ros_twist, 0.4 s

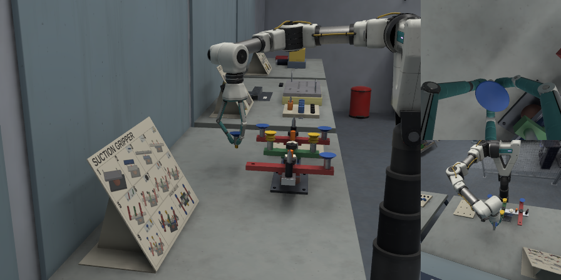R 566 13 132, -3 -2 -100, -99 -14 4, 12, tips 0 -12 198, 11 6 198, -10 5 198. Base. Camera 340 1650 603, 18 -94 -27, -98 -19 0

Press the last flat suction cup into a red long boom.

twist: {linear: {x: -0.097, y: 0.220, z: 0.039}, angular: {x: -0.02, y: 0.02, z: 0.00}}
gripper: {position: 0.000}
thumb: {thumb_x: 0.000, thumb_y: 0.000, thumb_z: 0.000}
index: {index_x: 0.000, index_y: 0.000, index_z: 0.000}
middle: {middle_x: 0.000, middle_y: 0.000, middle_z: 0.000}
cmd_vel: {linear: {x: 0.000, y: 0.000}, angular: {z: 0.000}}
